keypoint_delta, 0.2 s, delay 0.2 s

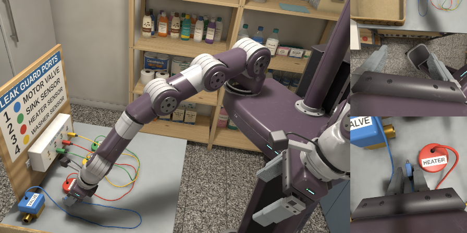R -278 814 613, -50 86 8, 15 0 99, 25. L 213 420 351, -40 90 18, 28 -6 96, 94. Base. Camera 832, 6 58 81, 100 -10 0

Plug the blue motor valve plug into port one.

R500503500499501500499501500 L500500500 B500500500
